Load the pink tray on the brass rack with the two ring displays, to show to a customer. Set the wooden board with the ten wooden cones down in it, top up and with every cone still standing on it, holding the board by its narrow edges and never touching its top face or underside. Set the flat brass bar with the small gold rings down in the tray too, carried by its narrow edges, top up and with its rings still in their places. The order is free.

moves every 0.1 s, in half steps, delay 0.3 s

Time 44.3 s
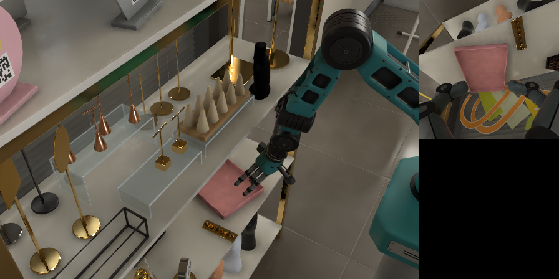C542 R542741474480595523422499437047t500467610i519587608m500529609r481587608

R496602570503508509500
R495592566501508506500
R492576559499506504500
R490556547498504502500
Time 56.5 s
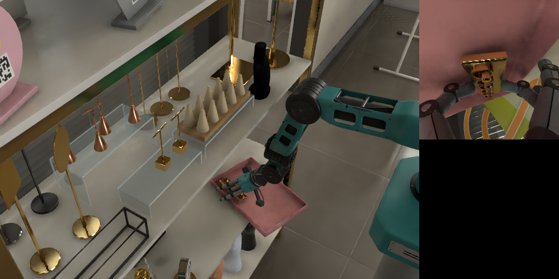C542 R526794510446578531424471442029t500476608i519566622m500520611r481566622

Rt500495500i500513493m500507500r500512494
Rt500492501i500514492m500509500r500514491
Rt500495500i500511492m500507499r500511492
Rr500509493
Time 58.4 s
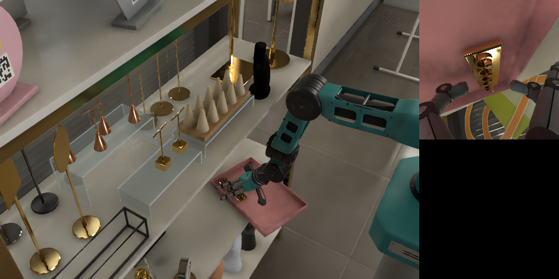C542 R527790508446578532424470443048t500467608i519580614m500531609r481583612

R553416438487514502500t500488504m500510504
R554412432485516504500t500488501m500511501
R551406430485518504500t500489500m500511500
R545400429486518502500t500489500m500512500
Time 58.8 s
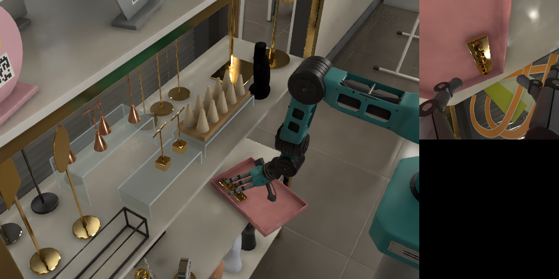C542 R536776500446578530421466448072t500456620i519580614m500543622r481583612

R534396431484516499500t500493501m500510500
R528392434484516499500
R521386435484518501500t500496500
R516386440484518501500
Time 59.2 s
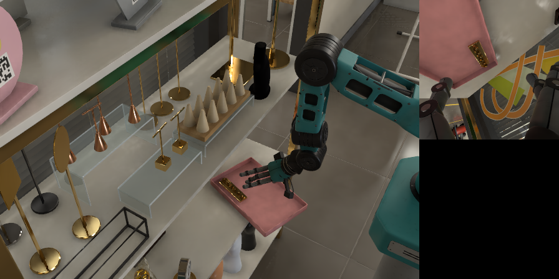C542 R547754485448580529417459463099t500442622i519580614m500557623r481583612

R511386445485518504500
R507382446485518504500
R498380453485518506500
R488380461485516506500
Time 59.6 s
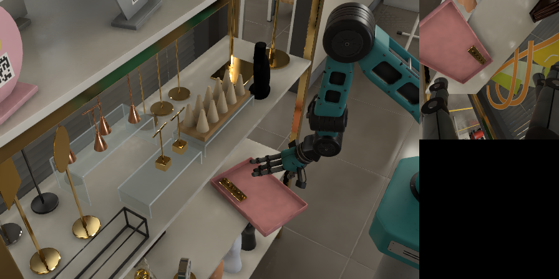C542 R552730470451583525413454480106t500437622i519580614m500563623r481583612

R477376470485516506500
R463380479485516504500
R449384491486518502500
R437388501486518502500
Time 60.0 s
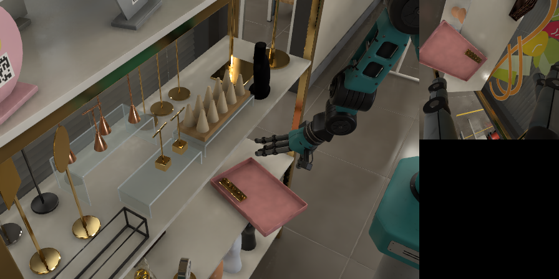C542 R552703460450584522414449497106t500435622i519580614m500563623r481583612

R423398509486520502500
R414410518484522501500
R403430524480524499500
R396448529478526496500
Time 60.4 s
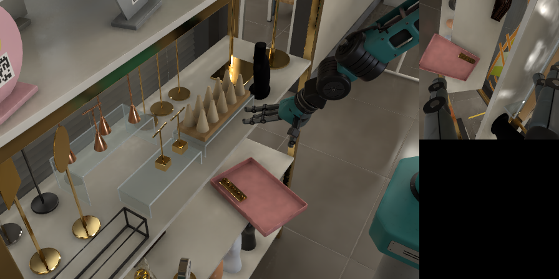C542 R541677457451585519416448515106t500435622i519580614m500563623r481583612

R404470526481524495500
R417486522482522497500
R438498516488516498500
R462502510492510499500
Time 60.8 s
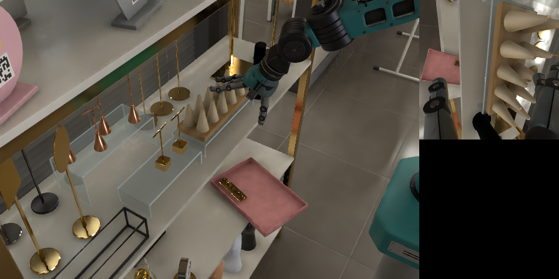C542 R523662461454587516420452534106t500435622i519580614m500563623r481583612

R483502503
R496500501500502500500
hold
hold
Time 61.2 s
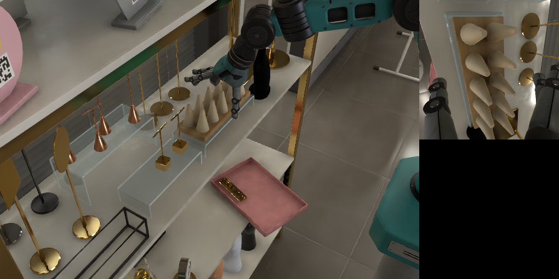C542 R506659466459591512425460552106t500435622i519580614m500563623r481583612

Ri500508493r500502498
Ri500504496r500499501
Ri500496502r500492505
Ri500489507r500488508
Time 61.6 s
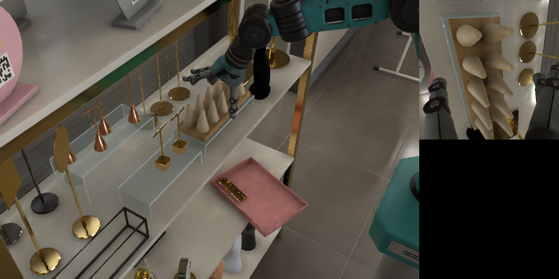C542 R506659466460591512425460553106t500435622i519580614m500563623r481583611

Ri500484509r500483509
Ri500490505r500487507
hold
hold
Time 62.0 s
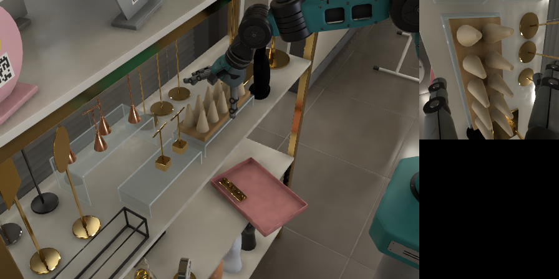C542 R506659466460591512425460553106t500435622i519573619m500563623r481574618

hold
R498506502499500494500
R497512506498500486500
R494522509498500477500
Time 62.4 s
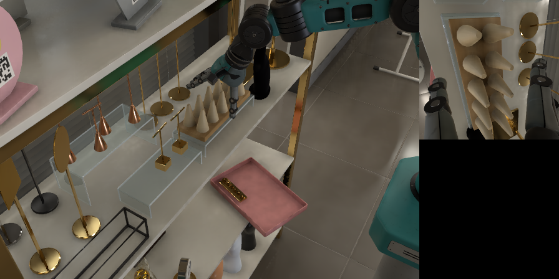C542 R506659466460591512425460553106t500435622i519562625m500563623r481563623

R492530511499502469500
R490534512500502464500
R488536512499502461500
R490532510498502467500
